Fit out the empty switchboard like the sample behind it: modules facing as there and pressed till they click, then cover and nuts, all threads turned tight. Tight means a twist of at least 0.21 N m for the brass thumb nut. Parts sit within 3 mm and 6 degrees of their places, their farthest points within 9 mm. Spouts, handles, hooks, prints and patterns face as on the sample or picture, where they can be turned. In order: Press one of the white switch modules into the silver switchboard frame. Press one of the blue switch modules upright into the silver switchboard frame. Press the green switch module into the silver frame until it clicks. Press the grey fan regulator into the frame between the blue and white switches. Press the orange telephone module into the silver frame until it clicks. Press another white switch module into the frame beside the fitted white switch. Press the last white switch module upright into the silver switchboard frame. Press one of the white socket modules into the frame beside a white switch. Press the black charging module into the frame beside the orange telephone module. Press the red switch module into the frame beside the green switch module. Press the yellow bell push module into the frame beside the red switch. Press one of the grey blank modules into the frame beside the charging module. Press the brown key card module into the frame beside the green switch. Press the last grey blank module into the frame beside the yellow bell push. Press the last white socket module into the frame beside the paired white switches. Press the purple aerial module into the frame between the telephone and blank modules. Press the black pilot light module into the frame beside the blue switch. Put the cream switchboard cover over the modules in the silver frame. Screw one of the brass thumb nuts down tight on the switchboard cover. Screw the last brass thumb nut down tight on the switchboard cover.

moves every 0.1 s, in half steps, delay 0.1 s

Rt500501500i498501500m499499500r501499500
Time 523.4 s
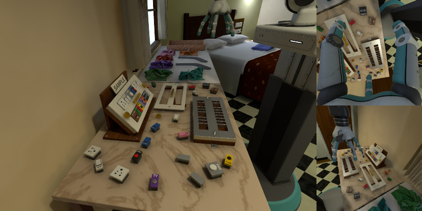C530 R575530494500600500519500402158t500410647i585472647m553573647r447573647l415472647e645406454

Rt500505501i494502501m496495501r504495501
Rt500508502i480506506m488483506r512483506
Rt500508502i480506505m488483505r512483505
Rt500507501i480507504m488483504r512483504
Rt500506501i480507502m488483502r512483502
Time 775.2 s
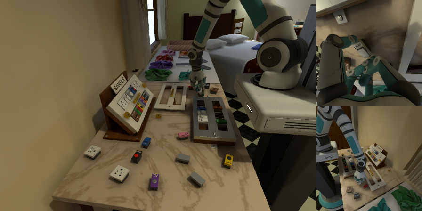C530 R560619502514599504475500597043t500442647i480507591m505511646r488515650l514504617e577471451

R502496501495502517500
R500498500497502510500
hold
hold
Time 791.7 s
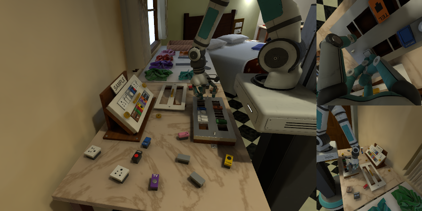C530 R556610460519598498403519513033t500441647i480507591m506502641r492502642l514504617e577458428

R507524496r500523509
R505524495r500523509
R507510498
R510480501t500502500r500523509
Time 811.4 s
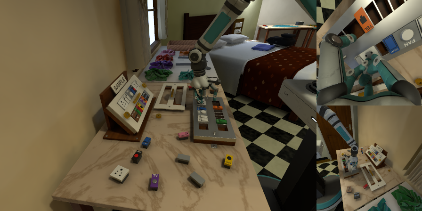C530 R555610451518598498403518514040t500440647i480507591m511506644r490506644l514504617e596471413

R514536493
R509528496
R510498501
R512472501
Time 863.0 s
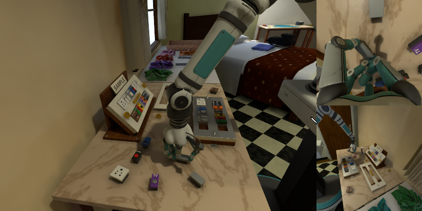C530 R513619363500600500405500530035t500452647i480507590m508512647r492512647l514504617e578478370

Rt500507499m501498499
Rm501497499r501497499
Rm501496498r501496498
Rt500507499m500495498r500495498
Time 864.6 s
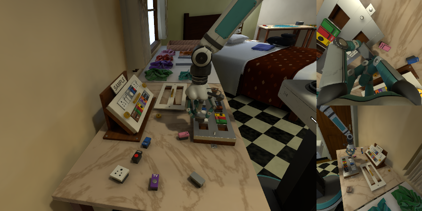C530 R539599405500600500403500523035t500456647i480507590m508514648r491514648l514504617e602460387

R572500617502494499500
R572500617
R572500617501496498500
R570506616501494498500
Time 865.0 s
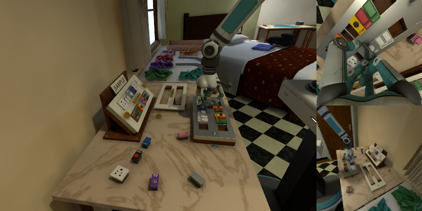C530 R554599430500600500402500520035t500456647i480507590m508514648r491514648l514504617e609458396

R569510612502494499500
R561514597502494501500
R547516577
R529514547502498499500
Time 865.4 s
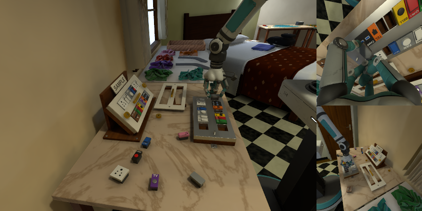C530 R568602453499600499401499516035t500456647i480507590m508514648r491514648l514504617e613459407

R513510520
R504504507
hold
hold
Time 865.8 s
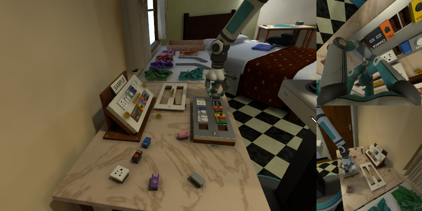C530 R571604458500600500401500515035t500456647i480507590m508514648r491514648l514504617e613461411

hold
hold
hold
R501498498
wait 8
R504504501497500503500
R506510502495500505500
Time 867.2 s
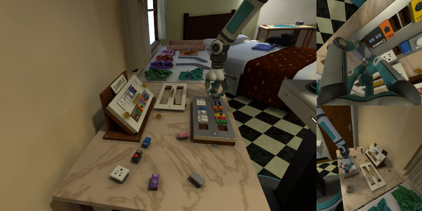C530 R571604458500600500401500515035t500456647i480507590m508514648r491514648l514504617e613461411

R506516502
R504520499
R502518499
R501514498
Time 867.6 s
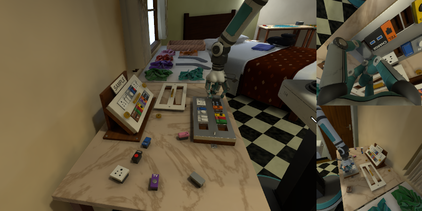C530 R571607458498600498401498515035t500456647i480507590m508514648r491514648l514504617e612463414

R501512498
R502510501
R502508501
R502508499
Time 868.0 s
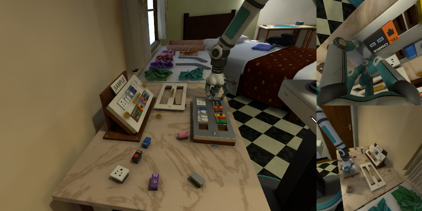C530 R571610458498600498401498515035t500456647i480507590m508514648r491514648l514504617e610464415

hold
R502506499
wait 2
R501502498t500501500m501499500r500498499l501501498
R501500498r500499500
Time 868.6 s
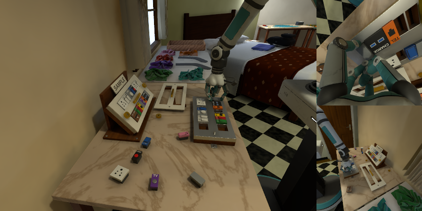C530 R571611458498600498401498515035t500456647i480507590m508513648r491513647l514504617e610464416

hold
Rm500499500
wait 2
Rt500496501m501498500r498500500
hold
Rt500496501
Rt500497500m502499500
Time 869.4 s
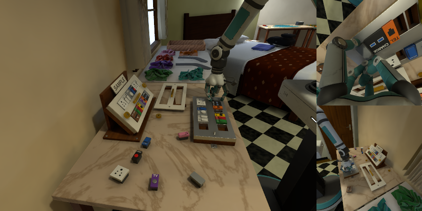C530 R571611458498600498401498515039t500451648i480507590m509514648r490514648l514504617e610464416

hold
Rt500498500
Rt500498500
Rt500498500r499500500
Rt500498500
Rt500498500
Rr499500500
Rt500498500
R502496499499500498500t500494499l503501496
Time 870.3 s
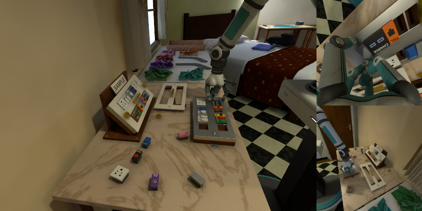C530 R571611458498600498401498515044t500446648i480507590m510514649r489515648l514504617e610465416

R498480499499500489500
R498466499500500477500
R521472498499500473500
R547492494499500473500
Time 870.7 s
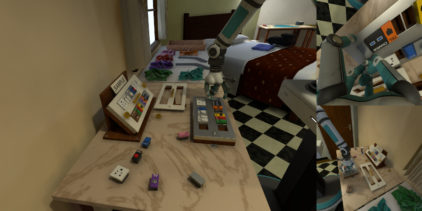C530 R571607458507600497401507515048t500440647i480507590m511513649r488515648l514504617e609464414

R536510495500500484500t500501500
R513524497
R501534498t500501499r499500500
R499544496m501504502r498503502
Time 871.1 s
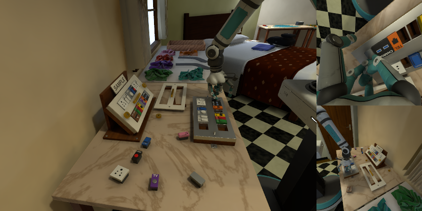C530 R577608457519598497403519515044t500440647i480507590m510510647r490513647l514504617e608465415

R499538496m503507504r498506503
R508532494m501508504r498507504
R510528494r499509505
R507522496
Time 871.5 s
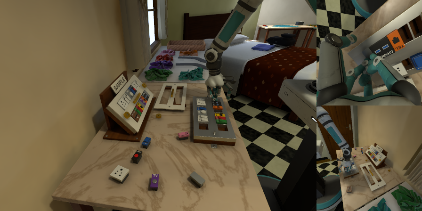C530 R576611457518598498403518515038t500441646i480507590m509503643r489505642l514504617e605467416

R513498497
R517472498
R513472499m501506503r499506503
Rm501502501
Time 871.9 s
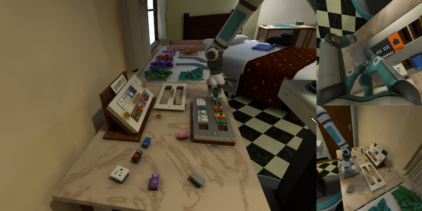C530 R578609457519598497403520515044t500441646i480507590m509511647r489513647l514504617e607466415

hold
hold
R501496504
R502494517499504502500
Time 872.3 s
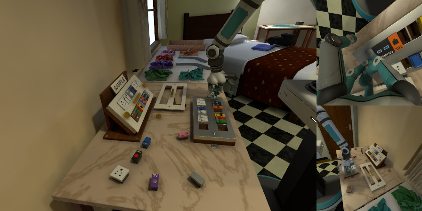C530 R578607457520598497403520515046t500441646i480507590m510513648r488514647l514504617e608465414

R504494545501510504500
R509494575502516509500
R511496605503522511500
R514502624505526514500
